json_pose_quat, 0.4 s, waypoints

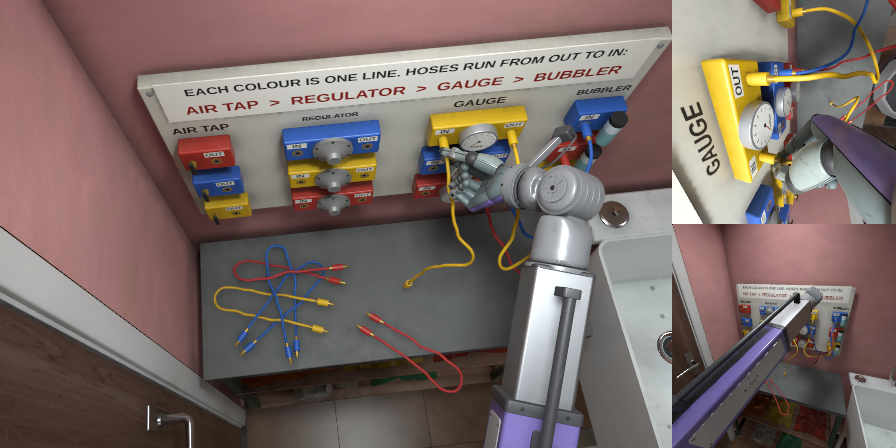R 751 -160 442, 77 62 -13, -2 -18 -98, 0, tips 17 43 121, 17 62 122, 6 36 79, -8 29 69, -17 31 61. Base. Camera 328 128 1277, 38 -9 -92, -24 -97 0
{"arm": {"position": [0.751, -0.160, 0.442], "rotation": [0.578, -0.696, 0.280, -0.321], "gripper": 0.000, "thumb": [0.017, 0.043, 0.121], "index": [0.017, 0.062, 0.122], "middle": [0.006, 0.036, 0.079], "ring": [-0.008, 0.029, 0.069], "little": [-0.017, 0.031, 0.061]}, "base": [0.000, 0.000, 0.000]}

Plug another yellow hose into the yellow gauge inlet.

{"arm": {"position": [0.745, -0.163, 0.439], "gripper": 0.012, "thumb": [0.015, 0.026, 0.121], "index": [0.015, 0.070, 0.123], "middle": [0.006, 0.036, 0.086], "ring": [-0.009, 0.031, 0.077], "little": [-0.018, 0.032, 0.069]}}
